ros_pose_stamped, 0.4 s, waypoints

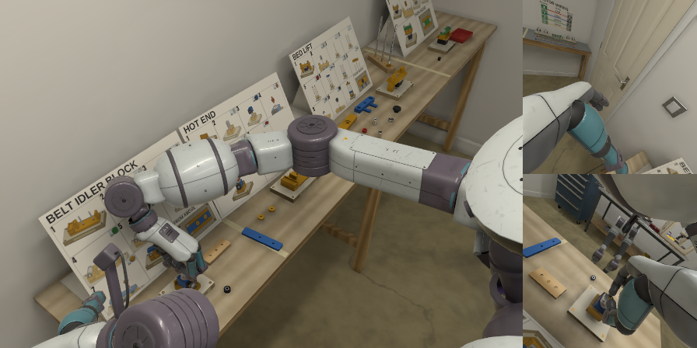R 756 -29 86, 0 2 -100, -100 4 0, 0, tips 24 44 133, 27 73 135, 9 54 93. L 698 344 424, 66 -44 -61, -42 -89 19, 119, tips 21 14 152, 30 -130 154, 6 -130 154. Base. Camera 294 543 1017, 31 -69 -65, -91 -41 0
right_pose: {position: {x: 0.7558, y: -0.0290, z: 0.0862}, orientation: {x: -0.692, y: 0.722, z: 0.006, w: 0.005}}
right_gripper: {position: 0.0000}
right_thumb: {thumb_x: 0.0244, thumb_y: 0.0436, thumb_z: 0.1333}
right_index: {index_x: 0.0272, index_y: 0.0731, index_z: 0.1352}
right_middle: {middle_x: 0.0089, middle_y: 0.0545, middle_z: 0.0929}
left_pose: {position: {x: 0.6977, y: 0.3441, z: 0.4241}, orientation: {x: 0.885, y: -0.154, z: 0.401, w: 0.178}}
left_gripper: {position: 0.1190}
left_thumb: {thumb_x: 0.0214, thumb_y: 0.0135, thumb_z: 0.1519}
left_index: {index_x: 0.0299, index_y: -0.1296, index_z: 0.1536}
left_middle: {middle_x: 0.0058, middle_y: -0.1301, middle_z: 0.1545}
base: {forward: 0.0000, left: 0.0000, turn_left: 0.000}

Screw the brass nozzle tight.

right_pose: {position: {x: 0.7558, y: -0.0307, z: 0.0867}, orientation: {x: -0.687, y: 0.727, z: -0.002, w: -0.001}}
right_thumb: {thumb_x: 0.0254, thumb_y: 0.0488, thumb_z: 0.1304}
right_index: {index_x: 0.0280, index_y: 0.0672, index_z: 0.1324}
right_middle: {middle_x: 0.0089, middle_y: 0.0535, middle_z: 0.0889}
left_pose: {position: {x: 0.6974, y: 0.3432, z: 0.4244}, orientation: {x: 0.885, y: -0.154, z: 0.402, w: 0.178}}
base: {forward: 0.0000, left: -0.0002, turn_left: 0.000}
